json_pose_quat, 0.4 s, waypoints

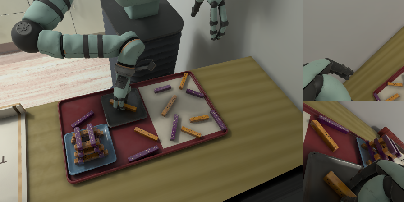R 428 -257 877, 0 0 -100, 70 -71 0, 12, tips 13 27 105, 18 51 105, 3 52 105. L 490 -51 1186, 0 0 -100, -100 0 0, 81, tips 13 10 103, 18 -89 104, 3 -89 105. Camera 858 -378 1497, -53 28 -80, 42 91 5
{"right": {"position": [0.428, -0.257, 0.877], "rotation": [0.001, 0.925, 0.380, -0.001], "gripper": 0.012, "thumb": [0.013, 0.027, 0.105], "index": [0.018, 0.051, 0.105], "middle": [0.003, 0.052, 0.105]}, "left": {"position": [0.490, -0.051, 1.186], "rotation": [0.000, -0.707, 0.707, 0.001], "gripper": 0.081, "thumb": [0.013, 0.010, 0.103], "index": [0.018, -0.089, 0.104], "middle": [0.003, -0.089, 0.105]}}

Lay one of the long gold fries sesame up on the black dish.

{"right": {"position": [0.428, -0.257, 0.885], "rotation": [0.003, 0.924, 0.382, -0.003], "gripper": 0.032, "thumb": [0.013, 0.015, 0.105], "index": [0.018, 0.064, 0.105], "middle": [0.003, 0.064, 0.105]}, "left": {"position": [0.489, -0.051, 1.186]}}
